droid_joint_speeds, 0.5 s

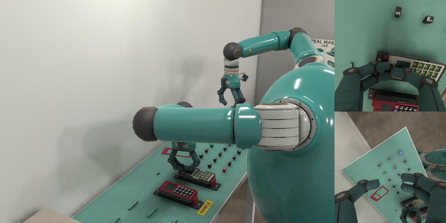R joints 74 91 -60 129 -82 85 85, 343 -300 986, 0 1 -100, -88 47 0, 40, tips 0 -29 129, 12 28 130, -12 28 130. L joints 88 31 -87 98 -98 75 -86, 396 3 835, 0 0 -100, -99 -14 0, 0, tips 0 10 130, 12 -9 131, -12 -6 130. Torso joints 481. Base. Camera -147 1015 1555, 48 -79 -39, -86 -51 -2

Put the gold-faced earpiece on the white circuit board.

[0.00, 0.00, 0.00, 0.00, 0.00, 0.00, 0.00, 0.68, 0.000, 0.000, 0.000, 0.000, 0.000, 0.000, 0.000, 0.000, 0.000, 0.00, 0.00, 0.00, 0.00, 0.00, 0.00, 0.00, 0.90, 0.000, 0.012, 0.000, 0.000, -0.012, 0.001, 0.000, -0.010, 0.000, 0.000, 0.000, 0.000, 0.000]
